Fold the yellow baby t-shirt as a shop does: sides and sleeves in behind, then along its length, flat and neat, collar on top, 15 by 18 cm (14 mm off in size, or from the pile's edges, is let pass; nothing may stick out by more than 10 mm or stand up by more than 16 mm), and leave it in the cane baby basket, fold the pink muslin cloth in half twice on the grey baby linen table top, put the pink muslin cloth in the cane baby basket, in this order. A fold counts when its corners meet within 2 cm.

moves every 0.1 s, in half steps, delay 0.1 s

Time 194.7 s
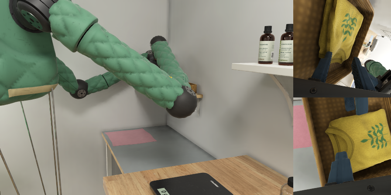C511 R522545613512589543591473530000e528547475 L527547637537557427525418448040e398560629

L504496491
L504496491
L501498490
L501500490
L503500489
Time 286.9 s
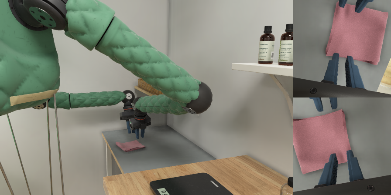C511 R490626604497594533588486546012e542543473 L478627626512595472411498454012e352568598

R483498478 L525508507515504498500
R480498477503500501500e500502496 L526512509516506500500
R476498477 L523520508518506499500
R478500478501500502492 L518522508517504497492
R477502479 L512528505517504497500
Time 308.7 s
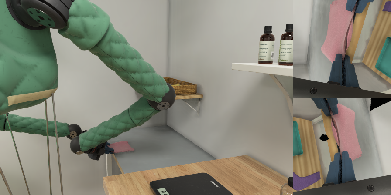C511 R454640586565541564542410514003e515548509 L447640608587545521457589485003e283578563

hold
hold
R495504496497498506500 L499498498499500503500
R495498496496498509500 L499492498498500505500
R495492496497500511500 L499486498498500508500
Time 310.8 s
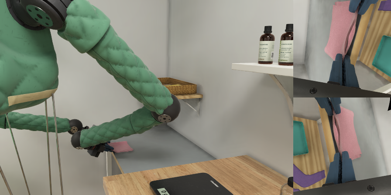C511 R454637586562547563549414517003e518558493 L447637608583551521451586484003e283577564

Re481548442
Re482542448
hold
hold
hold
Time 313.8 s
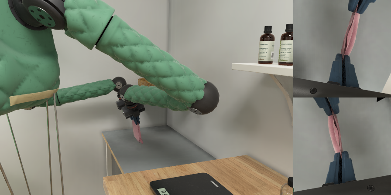C511 R489603598517586549589465529003e546541465 L482603620535594504411534470003e338569598

R508496502 L508498502
hold
hold
hold
L497498499498500501500
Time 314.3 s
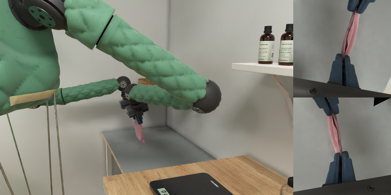C511 R492603599514587548590469530003e547540464 L484603621532595504410531470003e343568599

hold
R497498499
R496498500
hold
hold
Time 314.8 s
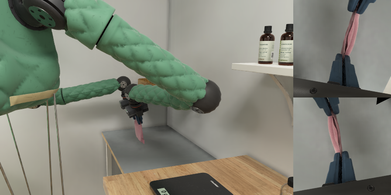C511 R491604599514587548590469530003e546540464 L484603621531595503410531470003e343568599

hold
hold
hold
hold
hold
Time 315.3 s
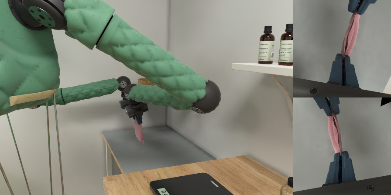C511 R491604599514587548590469530003e546540465 L484603621531595503410531470003e343568599

L499496498
hold
R499500498 L499500498502500499500
R499506498499500498500 L499506498501500497500
R499514498502500495500 L499514498502500495500
R497522499502500492500 L497522499502500492500
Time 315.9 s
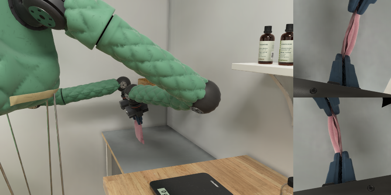C511 R491604599514587548590469530003e546540465 L484604621532595503410532470003e343568599

R491528496504500491500 L491526496504500491500
R482528492503500489500 L480528493504500491500
R474524490503500489500 L474524490505500488500
R466518489505500488500 L468520488505500488500
R465516487505500488500 L467516486505500488500e459516477
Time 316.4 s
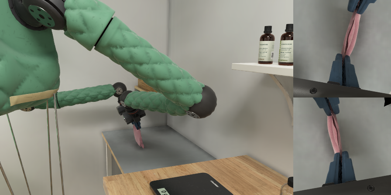C511 R488611598521584550587461529003e543545465 L481611620540592506413539471003e335571595

R465516487505500488500 L466516489503500489500
R468518488503500489500 L468518488503500489500
R470520487503500489500 L468520488503500489500
R470522487505500488500 L470522487505500488500
R471524489505500488500e480520514 L473524488505500488500
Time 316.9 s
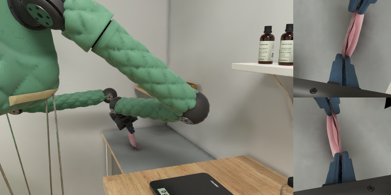C511 R480616596530580552583451528003e538551467 L473616617549587509417549472003e322574590

R474524490505500488500 L473524488505500488500
R474526490503500489500 L474526490505500488500
R473526488503500489500 L475524489503500489500
R473526488505500488500 L473526488503500489500
R475524489505500488500 L473526488505500488500
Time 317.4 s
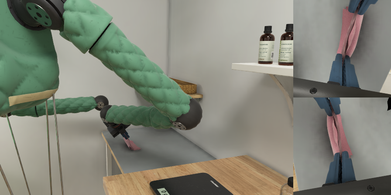C511 R473623593537575555577442526003e532557469 L466623615557581512423558474003e311576584

R475524489505500488500 L473526488505500488500
R473526488505500488500 L475526489505500488500
R473526488505500488500e474518515 L474526490503500489500
R475524489503500489500 L474524490503500489500
R474524490503500489500 L474522490505500488500
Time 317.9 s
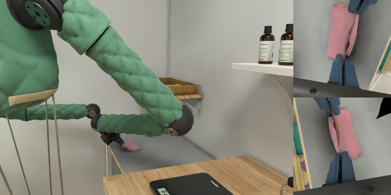C511 R466630591545568558571433524003e526563470 L459630612565575514429566476003e301577578

R473524488503500489500 L474524487505500488500
R474520487504500491500 L475520489504500491500e480508477
R481512490505500493500 L480514488503500494500e485506481
R486510492503500494500 L485510490503500494500
R492506493 L491504496
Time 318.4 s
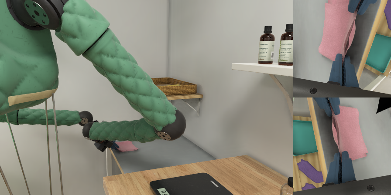C511 R460636589550562560565427522003e520567472 L453636610571568516435573478003e293578572

hold
R499498498
hold
hold
hold
hold
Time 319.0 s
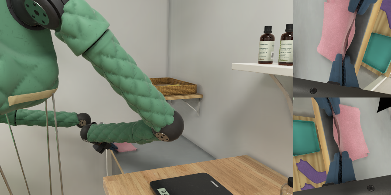C511 R459637588551561560564426521003e518568473 L452637610573567517437574479003e291578571

R501496497
R503496496
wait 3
R501494497500500500515 L503494496500500500514
R503492498500500500517 L503492498500500500517
R504490500 L504490500
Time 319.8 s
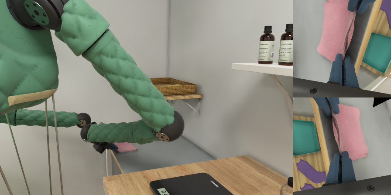C511 R459637588551561560564426521007e519568472 L452637610573567517437574479003e291578571

R503492498
R498494497 L498494497
R490496494 L492494493
R482496492 L483494491
R475496489500500500505 L475496489500500500505
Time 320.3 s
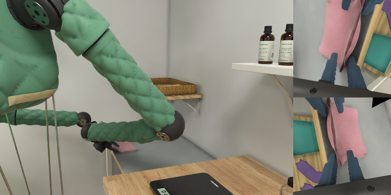C511 R459636588551561560564426521020e519568472 L452636610573567517437574479020e291578571

R475494489e490504510 L474494487
R475492489500500500503e491502512 L475490489500500500503
R482490489502500499500 L483488491498496501500
R489494485 L492486493495490503500
R491496480501500497500 L497480495491484505500
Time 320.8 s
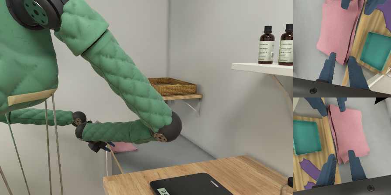C511 R453635586551561560563426521025e517569473 L446635608572567517437574478025e285576570

R491496475501500497503 L496476497490478506504
R487494473502500495500 L497474495488474507500
R486494471502500495506 L499472494486472508507
R486496471502500495500 L498474497486470508500e536534462
R489498472503500496500 L500478496484468509503e541536459
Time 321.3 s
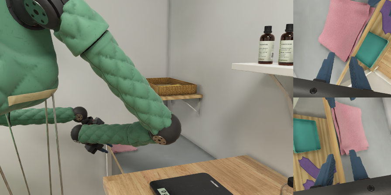C511 R450634580553559561561423521029e516571471 L445629607565573523439567458030e288581562

R491498475503500496500 L503486494484468509500e547536462
R495496480503500496503 L507486496484470509504e552532471
R495498482502500495500 L510492497484468509500
R495498482502500495500e497500504 L512490498484468509504
R495500482502500495500e497500504 L517492497484470509500
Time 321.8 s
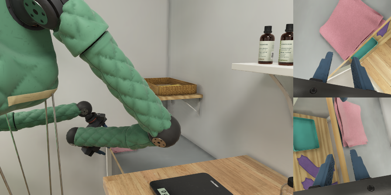C511 R448634575555556562558421520032e515572469 L446626607552581528450555434037e298590551

R497498483502500495504e498500501 L520490498484470509503
R497502483502500495500e496504497 L521492497484470509500
R496500481503500496500e496504497 L523492496484470509504
R495502482503500496500e496504497 L522494494484470509500
R496502484502500495504e497502499 L523494496485470511500
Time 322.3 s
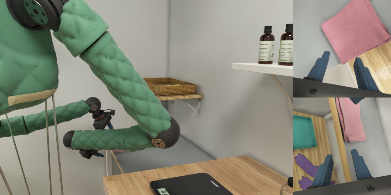C511 R447635571558552562554418519036e514573468 L450624607538588528466541415048e314596545

R497502486502500495500 L521496497485470511500
R497502486502500495500 L521498497484470509504
R498502488502500495500 L520500495484470509500
R498502488502500495504 L522502494484470509500
R498500492503500496500 L522506494484470509500
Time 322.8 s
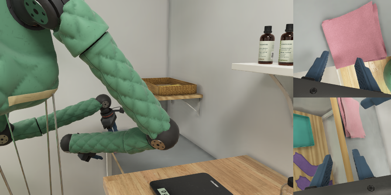C511 R446636568560549563550415518040e513574467 L456624606523594523488526404052e332599541

R498502492503500496500 L523508496486470508500
R498500497503500496500 L523510496486470508500
R499500498502500495500 L522514494484470509506
L520514495484472509500
R499500498501500497504 L519516496484472509500
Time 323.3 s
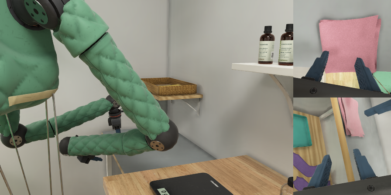C511 R446637567562546564547413516044e512575467 L462628605511598514513513402055e348600537

R499502498 L515522494486472508497
R498502497501500497500 L513526495486472508500
R499500498501500497497 L511532496490476506500
R497500499501500497500 L511536496491482505500
L504532495495488503500
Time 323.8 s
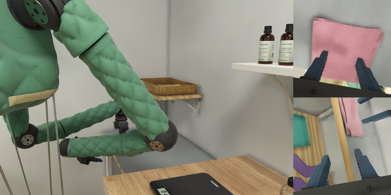C511 R446637566563544564545412516048e512575467 L467634604502600503535502407055e362599533

R497500499501500497500 L501522497497492502500
L497510499498496501500
L497502499
hold
hold
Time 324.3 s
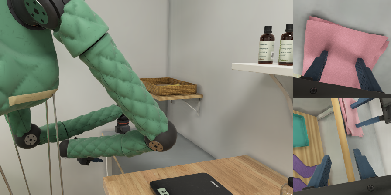C511 R446638566563543564544412515045e511575468 L467640604500600500542500409055e364599532

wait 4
R496498500 L497496502
hold
hold
hold
L497498499
L497500499
L497502499
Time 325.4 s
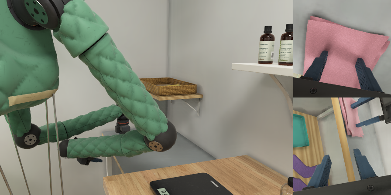C511 R445638567563543564544412515045e511576468 L467640604500600500541500409055e364599532

L499502498
L499502498500504500500
L501502497500510500500
L501502497500516500500
L503502496500520500500
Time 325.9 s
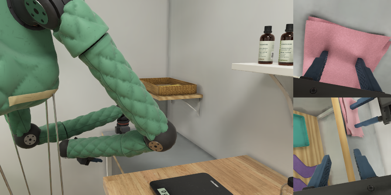C511 R445638567563543564544412515045e511576468 L467641604500600500537500407055e364599533

L503504496500524500500
L503502496500526500500
L503502496500526500500
L504502495500528500500
L503502494500530500500
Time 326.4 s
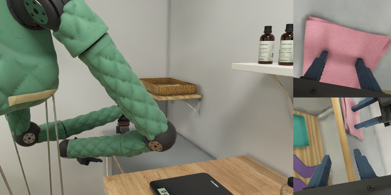C511 R445638567563543564544412515045e511576468 L469641604500600500517500401055e361599538

L503500494500530500500
L501500493500532500500
L501502493500534500500
L501500493500534500500
L502500495500536500500
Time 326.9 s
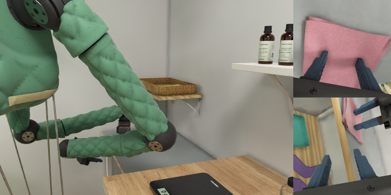C511 R445638567563543564544412515045e511576468 L470641602500600500489500401055e358597544

L501500493500538500500
L502500492500538500500
L500500491500538500500
L500500491499536498500
L497500490499536498500
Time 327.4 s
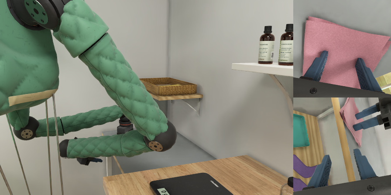C511 R445638567563543564544412515045e511576468 L470641601500600500457500410055e355596551

L496500493500536500500
L497500490500536500500
L495500491500536500500
L494500490500534500500
L495500491500534500500
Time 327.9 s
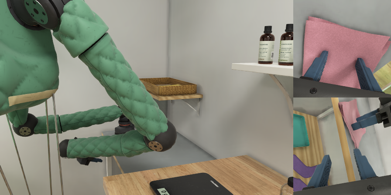C511 R445638567563543564544412515045e511576468 L470641599500600500431500427055e351594558

L495500491500532500500
L495500491500532500500
L494500490500530500500
L493500492499528498500
L495500491499524498500
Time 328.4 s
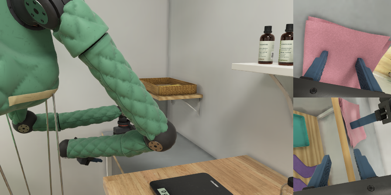C511 R445638567563543564544412515045e511576468 L469641597500600500414500449055e347591564

L495500491500524500500
L496500493500522500500
L494500494500520500500
L495500496500516500500
hold
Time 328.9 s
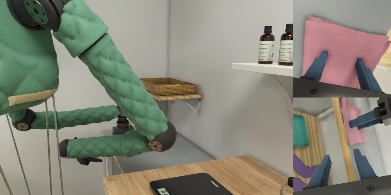C511 R445638567563543564544412515045e511576468 L468641596500600500406500466055e345589568

hold
R502500503500502500500 L498500497
R505504509500504500503
R509506516497506499500 L495500496
R511508519497506499494e492500518
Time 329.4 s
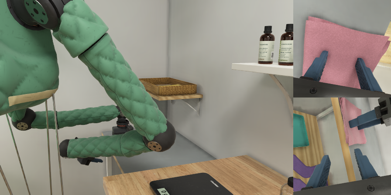C511 R446639568565543563544412515048e510576468 L468641596500600500405500468055e344589568

R513508523496508497500e489498522 L493500495
R515510526495510498492e488500523 L493500495
R518508524495512498500 L494500497
R520504523495510498500 L494500497
R524498523496508497500
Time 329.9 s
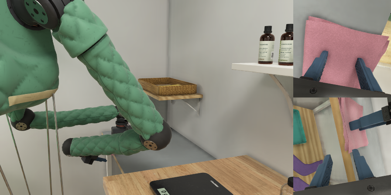C511 R450642574570545555544412515040e507577473 L466641595500600500405500468055e343589568

R526494522498504497496
R525488516501502497500
R519482510503500496500
R512480505
R504484500501500497500
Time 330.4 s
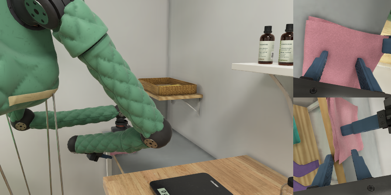C511 R456640579573543553542410514036e508575475 L466641595500600500405500468055e343589568

hold
R499494498502500499503
hold
R499498498500500500496
hold
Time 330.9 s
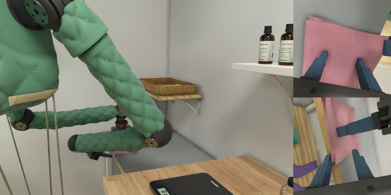C511 R456638579573542554542410513039e509575475 L466641595500600500405500468055e342589568

hold
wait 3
R501496497e505494509
hold
hold
hold
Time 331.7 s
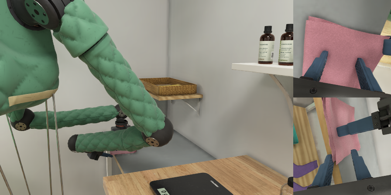C511 R457638579573542553542410514035e509574476 L466641595500600500405500468055e342589568

hold
R502496499500500500503
R502494499501500497500
R502490499502500495496
R502488499
R502488499503500496493
R504488500
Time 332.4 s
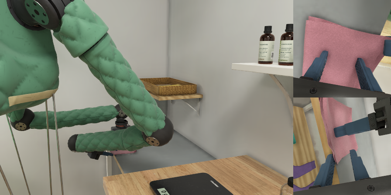C511 R457636579574540554539409513030e509574476 L466641595500600500405500468055e342589568

R504488500
R510490501
R510494501
R507496501
hold
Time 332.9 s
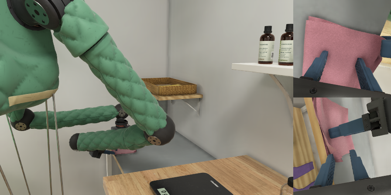C511 R459635580575539554539409513030e511573476 L466641595500600500405500468055e342589568

R502498499
hold
hold
hold
L499488498
L498474501
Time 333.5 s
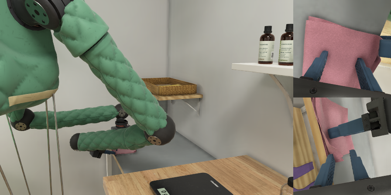C511 R459635580575539554539409513030e511573476 L466641595500600500405500468055e342589568

L497458504500500496500
L493452508500502491503
L486452515500502484500
L479454523499502478497
R498498497498500501500 L470460528500504475500
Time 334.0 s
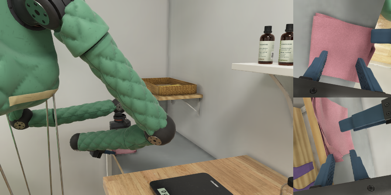C511 R460635580575539554539409513030e511573476 L465632597506600500405506469058e338588570

R499498498497500504500 L468464529500504475492e444494502
R499498498495500512500 L466474526500504475500e441496494
R502498499493500520500 L466482521499504473497e437496490
R503498498493500525500 L466492512499506470500e432498485
R503500498493500525500 L467496507501506469500
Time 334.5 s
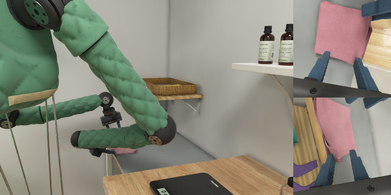C511 R459635580571547552546412516030e512572474 L457624604528596498408527472047e321587570

R502500499493500525500 L465498504501504469500
R504500500492500523500 L464496502499504470495
R504500500492500523500 L464498497499504470500
R504502500491500526500e517488490 L468498495498506469497
R503502498491500526500 L469498494498506469500
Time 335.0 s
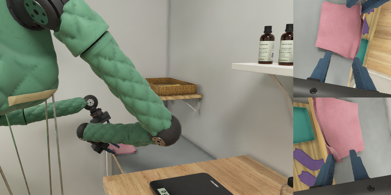C511 R460636581560564549563425521030e516571469 L448624606552585496417550476042e301586563

R504500500491500528500 L472500491500504468497
R503502498490498531500 L473506485499504470500e454496466
R504500500490500531503 L476510482500504472497
R503500498492500523500 L482514480501504477500
R499500498496500514500 L488518479500502479500
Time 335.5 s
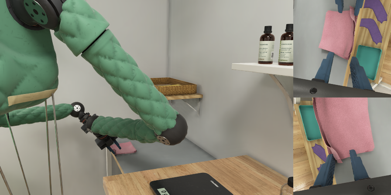C511 R461637581541581542580446527030e521569465 L440625603573568493432570479033e286583555

R499500498498500508495 L492514482499502482500
R499500498498500505500 L496510484499502487500
L500502491
hold
hold
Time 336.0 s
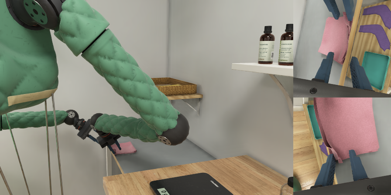C511 R461637581534585540584453528028e522569464 L438629600581558491442579480033e281583551

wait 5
L502498495
hold
L502498495
hold
hold
R497500495500500500492
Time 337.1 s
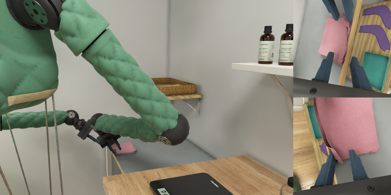C511 R461637581534585540584453528028e522569464 L439629599581558491442579480033e281583550

R493502495500500500483
R490502494
R491502496500500500494
R492502493
R493502495500500500495
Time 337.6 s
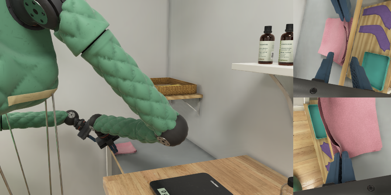C511 R459638580534585540584453528002e521569464 L439629599581558491442579480033e281583550

R494502494
R495500496
hold
hold
hold
R501492497
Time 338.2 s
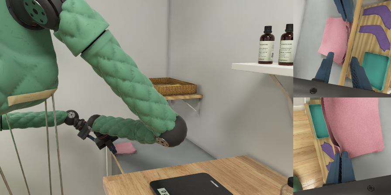C511 R458639580535585540584453528002e520570464 L439629599581558491442579480033e281583550

R502484499499500498500e505492513
R504474503498502497500
R505468504500502496500
R504462507499502494500
R504460507499502494500
